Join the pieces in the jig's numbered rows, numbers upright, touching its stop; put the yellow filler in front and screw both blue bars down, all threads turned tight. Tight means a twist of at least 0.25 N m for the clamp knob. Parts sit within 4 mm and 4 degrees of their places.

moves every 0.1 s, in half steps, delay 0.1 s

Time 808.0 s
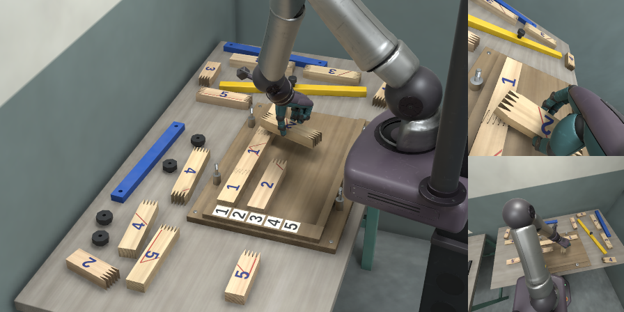C536 R530772648500600500567500574035t516521624i525571626m507572625r490543556l478542551e529640591

R502500500498552500500
R502500500500550500500e500512535
R502500500500550500500
R502498500500550500500
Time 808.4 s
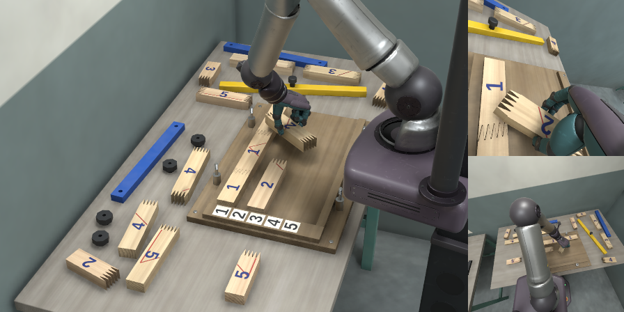C536 R530772648500600500585500552035t516521624i525571626m507572625r490543556l478542551e529641596

R502498500500552500500
R502498500500552502500
R504500501500552500500
R504500501500552500500
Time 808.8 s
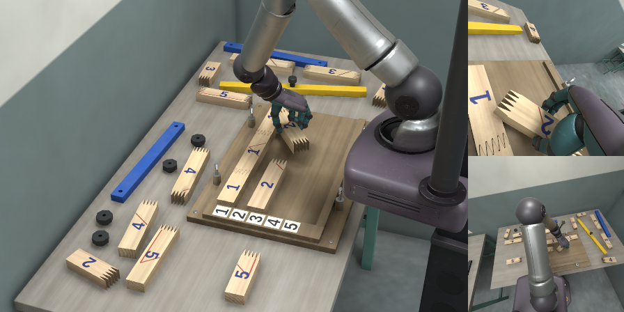C536 R530772648500600500597500525035t516521624i525571626m507572625r490543556l478542551e529644600

R502498500498552500500
R502498500500552502500
R502498500500552502500
R502498500500550500500e505514533
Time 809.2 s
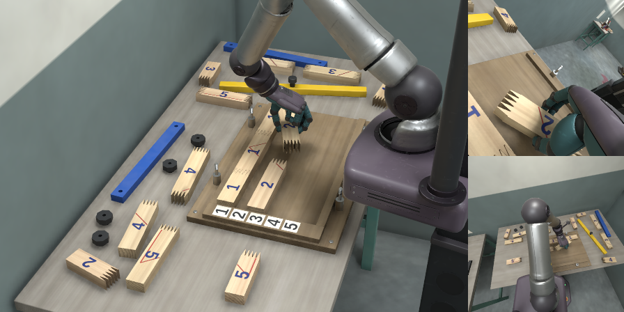C536 R530772648500600500600500496035t516521624i525571626m507572625r490543556l478542551e528646605

R502500500500546500500
R502504500500538500500
R502518500500528500500
R502534498500518502500
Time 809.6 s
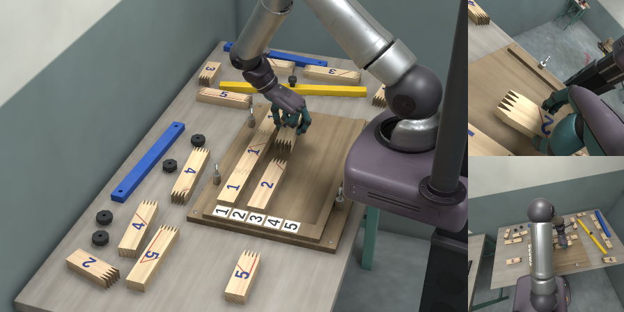C536 R530772648500600500596500472035t516521624i525571626m507572625r490543556l478542551e529648609

R502546498
R502548500t506540484i496478493m498480492
R502534500
R502518500500500500500
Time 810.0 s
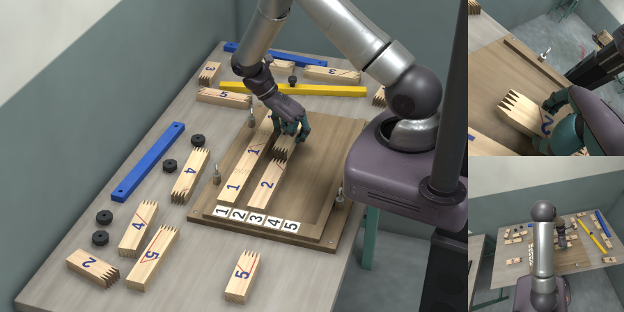C536 R530779648500600500594500466035t517521624i523571626m506571625r490543556l478542551e527653612

hold
R502500498
hold
Rt502540484m500482493
hold
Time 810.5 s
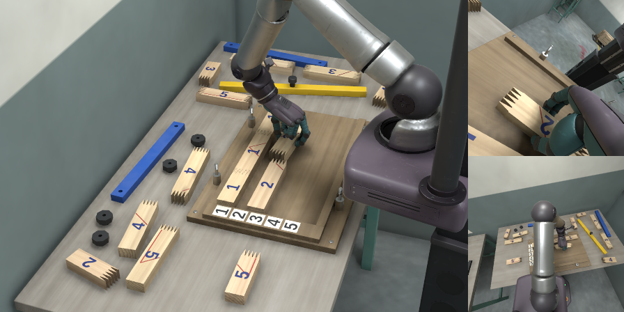C536 R530781648500600500594500466035t518521624i523572626m506570625r490543556l478542551e526655613

hold
R502498502
Rt501540484i499478493
hold
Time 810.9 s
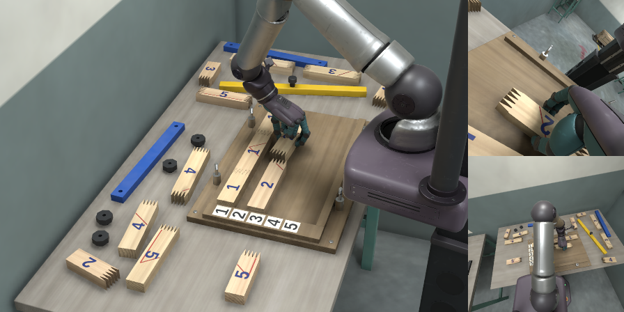C536 R530781648500600500594500466035t518521624i523571626m506571625r490543556l478542551e526655613

R504500501
hold
hold
hold
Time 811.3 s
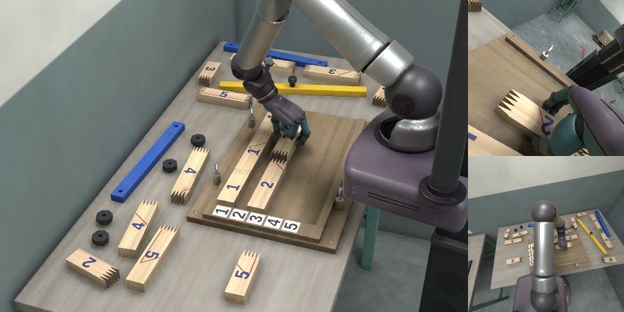C536 R530781648500600500594500466035t516521624i524571626m506571625r490543556l478542551e526655613

R505504497
R507510493500498500500
R508510491
R504506488
R500502488
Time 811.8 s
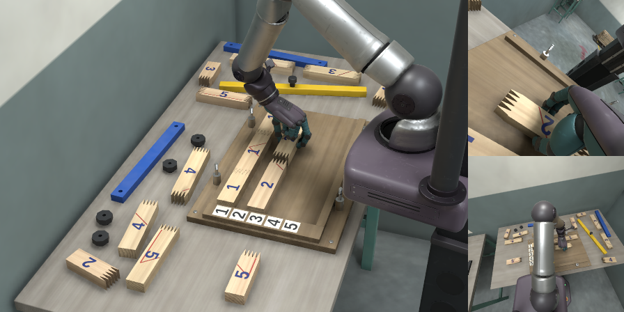C536 R531782647500600500594500467035t516521624i524571626m506571625r490543556l478542551e526655613

R498500486
R495500479
R494498475
R493498470
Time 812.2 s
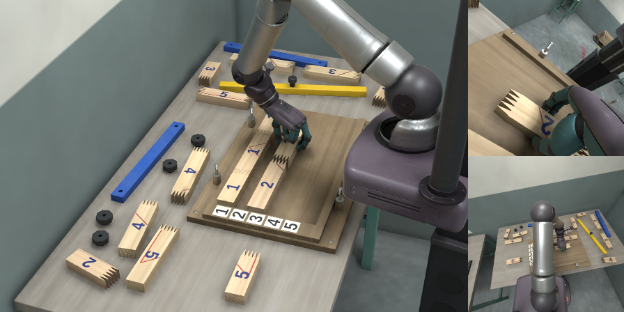C536 R531783645500600500594500467035t516521624i524571626m506571625r490543556l478542551e525655612

R492498474
R495498481
hold
hold
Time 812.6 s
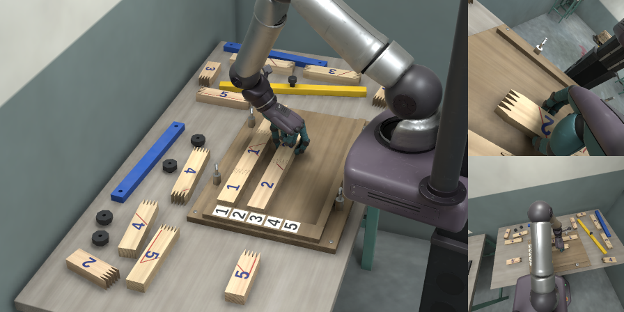C536 R529783641500600500594500467035t516520624i524571626m506571625r490543556l478542551e524654610

hold
R501500496t500522495i499489498m499490497
R499500494t499500500i500499500m500499500
Rt500498500i500502500m500502500
R501500496t500497500i500504500m500504500
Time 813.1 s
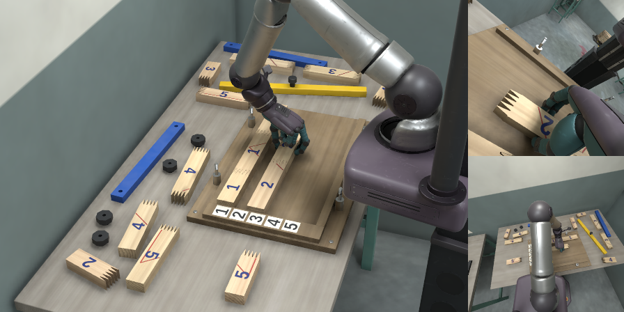C536 R529783641500600500594500467039t516518625i525572626m506572626r490543556l478542551e524654610

Rt500492499i499510499m500510499r500499502l500499501
R504496503t499488499i499512499m500512499r500497503l501497503
R504484503t499492500i499508500m500508500r500499505l500498505
R500470502t499498500r500499504l500499503
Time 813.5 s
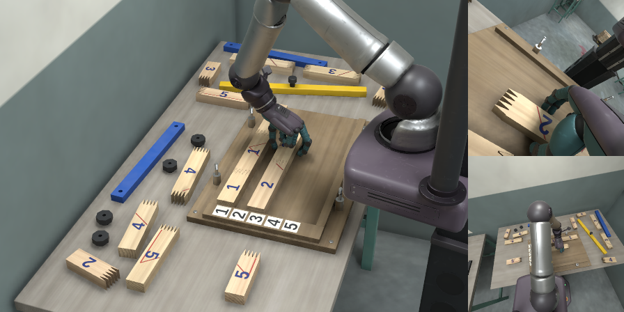C536 R529782640500600500594500467060t516508624i524583625m507583625r490541558l479539553e524654610

R490458498500492500500l500500502e514474488
R476458498500482500500t500502500r500500502l501500502
R448468496500464500500r500500502
R420482493500446500500r500500502l500500502
